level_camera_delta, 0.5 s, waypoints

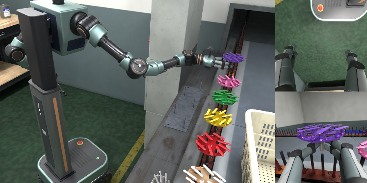R 522 566 1256, 96 0 -28, -28 0 -96, 8, tips 0 -12 145, 12 13 146, -12 13 146. L -605 1095 1663, 2 99 12, -72 10 -69, 126, tips 0 75 146, 12 -74 147, -12 -74 147. Base. Camera 1714, 1 52 86, 100 -3 0

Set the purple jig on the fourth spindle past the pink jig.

R503519499500500500492t500513494i500489495m500488495 L499500500500500500500 B500500500
